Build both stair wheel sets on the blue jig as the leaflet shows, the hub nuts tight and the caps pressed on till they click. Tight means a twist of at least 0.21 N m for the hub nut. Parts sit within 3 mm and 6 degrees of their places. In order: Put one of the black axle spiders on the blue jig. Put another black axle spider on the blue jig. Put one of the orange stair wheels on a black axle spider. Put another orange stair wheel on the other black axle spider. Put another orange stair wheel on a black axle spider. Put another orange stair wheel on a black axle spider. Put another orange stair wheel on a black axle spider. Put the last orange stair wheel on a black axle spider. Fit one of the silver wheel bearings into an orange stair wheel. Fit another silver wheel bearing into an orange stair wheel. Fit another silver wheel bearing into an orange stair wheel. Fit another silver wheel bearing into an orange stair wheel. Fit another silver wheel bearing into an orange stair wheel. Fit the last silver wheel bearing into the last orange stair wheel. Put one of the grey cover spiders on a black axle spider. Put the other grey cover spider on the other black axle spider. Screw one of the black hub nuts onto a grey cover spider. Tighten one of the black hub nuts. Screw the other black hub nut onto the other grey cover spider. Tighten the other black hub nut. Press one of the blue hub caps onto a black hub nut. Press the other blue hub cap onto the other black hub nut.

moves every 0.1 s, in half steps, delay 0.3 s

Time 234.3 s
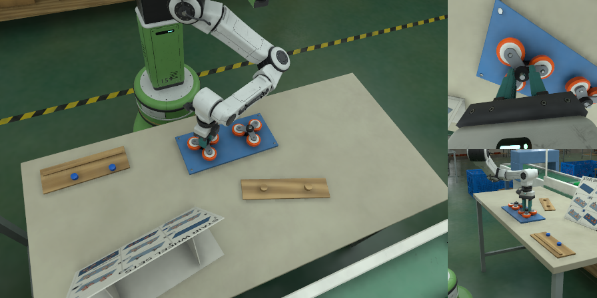C558 R502747408500600500560500580029e562694465

R500500500500612500500e517442473
R500500500500612500500
R500500500500610500500
R500500500500610500500e509444471
R500500500500612500500
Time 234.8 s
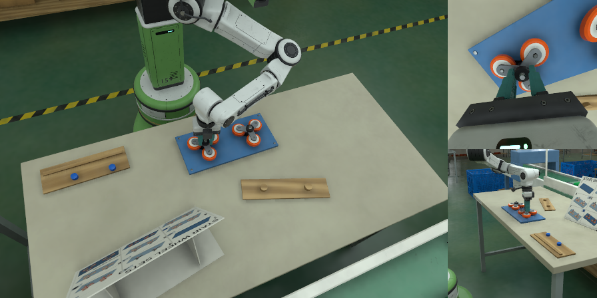C558 R502747408500600500600500494029e567678458

R500500500500612500500
R500500500500610500500
R500500500500610500500
R500500500500610500500e499478487
R500500500500612500500e499494496
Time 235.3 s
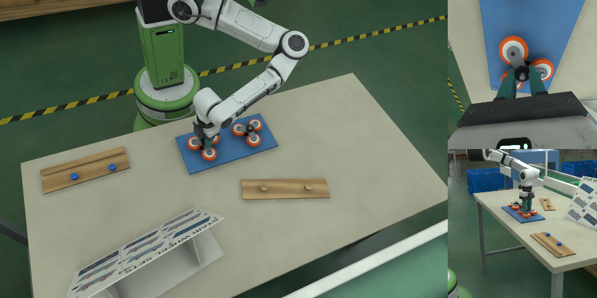C558 R502747408500600500539500408029e569665451

R500500500500612500500e500506502
R500500500500610500500e500496498
R500500500500610500500e500500500
R500500500500612500500e499498498
R500502500500612500500e500500500
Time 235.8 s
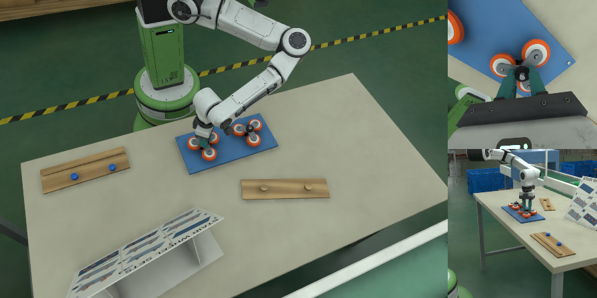C558 R502748408500600500452500412029e568662449

R500502500500612500500e499494496
R500502500500610500500e502498500
R500502500500610500500e500502500
R500502500500610500500e500502500
R500502500500600500500e502498500
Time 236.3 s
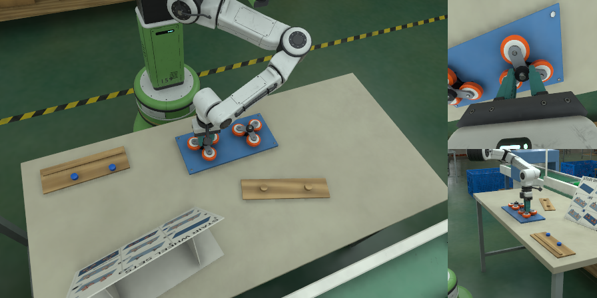C558 R502748408500600500400500504029e568661448

R500502500500584500500e500496498
R500502500500550500500
R500500500500520500500
hold
hold
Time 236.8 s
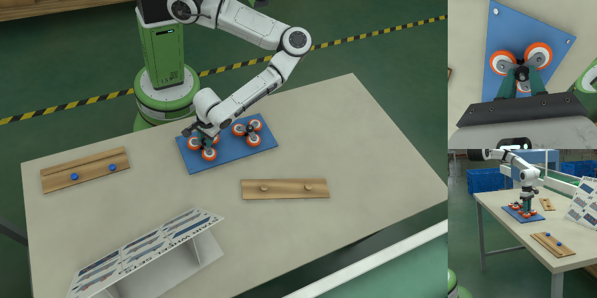C558 R502748408500600500426500568029e568661448

R500500500500498500514
R500500500500498500511
R500500500500500500500
hold
hold
R500500502
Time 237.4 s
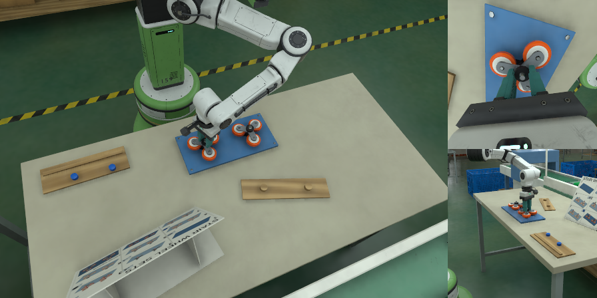C558 R502748408500600500426500568029e568660448

R500500502500494500500
R500500500500468500500
R500500500500436500500
R500500500500412500500
R500498500500400500500
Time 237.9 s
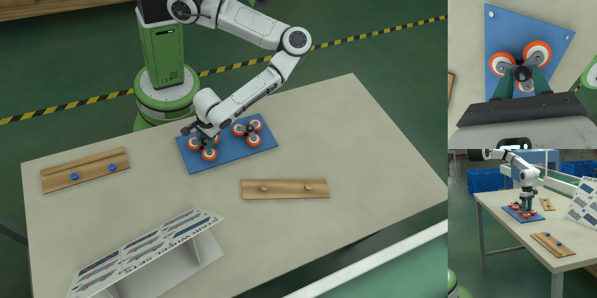C558 R502748408500600500421500561040e568661448

R500500500500396500500
R500500500500394500500
R500500500500394500500
R500498500500394498500
R500498500500394498500
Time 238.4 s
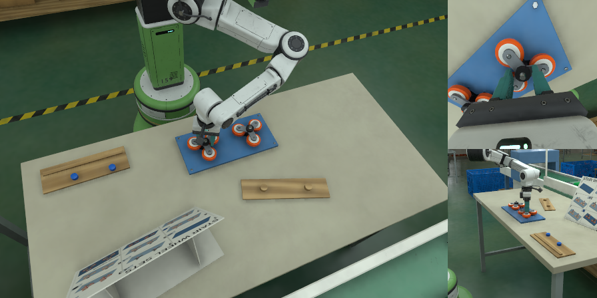C558 R502748408500600500401500487040e568673455

R500500500500394500500
R500500500500394500500
R500500500500394498500e477562525
R498500501500394498500
R498500501500394500500e476552523
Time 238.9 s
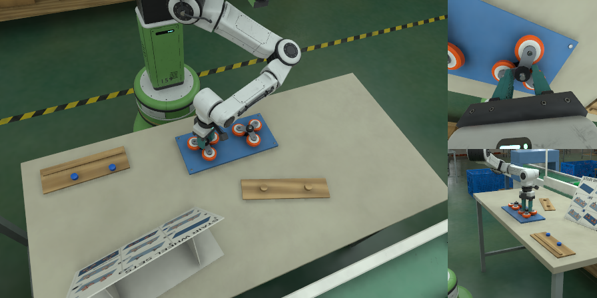C558 R502748408500600500464500407040e565686462

R500500500500394500500e487526511
R500500500500394500500e495508503
R500500500500394498500e498504500
R500498500500394500500e500502500
R500498500500394500500e503494497
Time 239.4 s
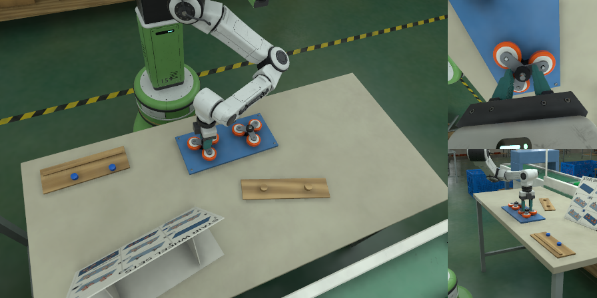C558 R502748408500600500548500412040e561697466

R500500500500394500500e505492497
R500500500500394500500e498504501
R500500500500396500500e498504501
R500498500500404500500e500500500
R500500500500420500500e503492497
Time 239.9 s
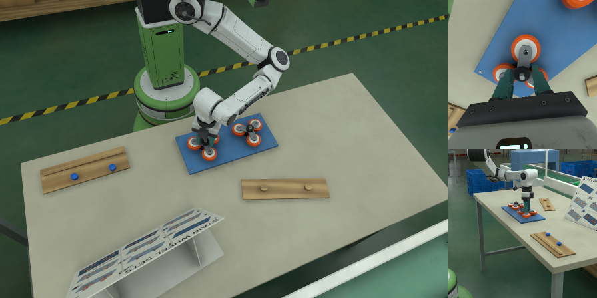C558 R502748408500600500600500499040e561697466

R500500502500452500500
R500500502500482500500
hold
R500498500500500500460
hold
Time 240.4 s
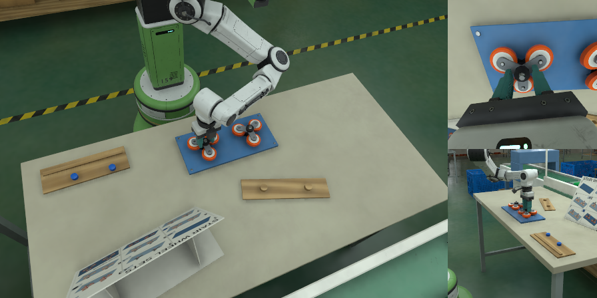C558 R502748408500600500585500553040e561697466

hold
hold
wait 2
R500500500
hold
hold
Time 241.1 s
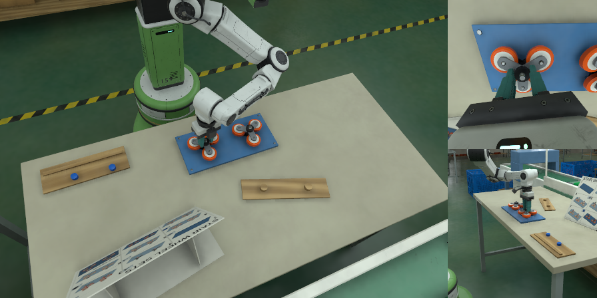C558 R502748408500600500584500554031e561697466

hold
R500500500500532500500
R500500500500568500500
R500500500500592500500e525446475
R500500500500602500500
R500500500500606500500
R500500500500606500500
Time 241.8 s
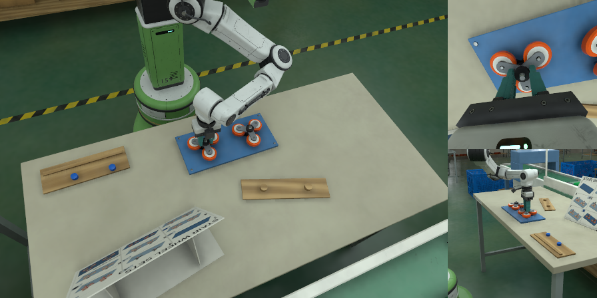C558 R502748408500600500600500506031e564690463

R500500500500606500500e512442470
R500500500500608500500
R500500500500608500500
R500500500500606500500
R500500500500606500500
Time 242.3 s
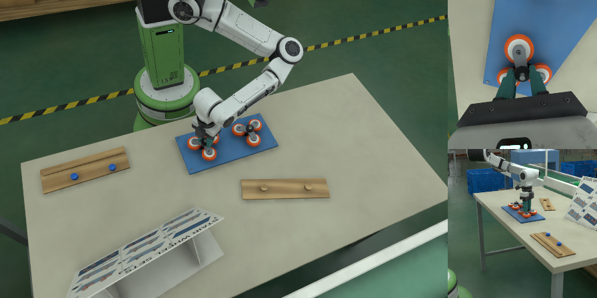C558 R502748408500600500561500421031e568675456

R500500500500608500500e501448471
R500502500500608500500
R500502500498608500500e496474483
R500502500498608500500e498492493
R500502500500606500500e501510504
